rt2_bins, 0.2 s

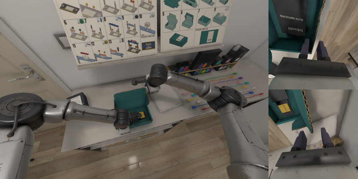R 533 -189 218, 26 1 -96, 96 1 26, 46. L 380 7 70, 0 0 -100, -100 -1 0, 26. Base. Head -14 54. Camera 231 -18 671, 57 -14 -81, -24 -97 0

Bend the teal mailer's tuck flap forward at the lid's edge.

0 125 148 126 128 128 128 202 128 128 115 128 128 128 184 128 128 128 128 128
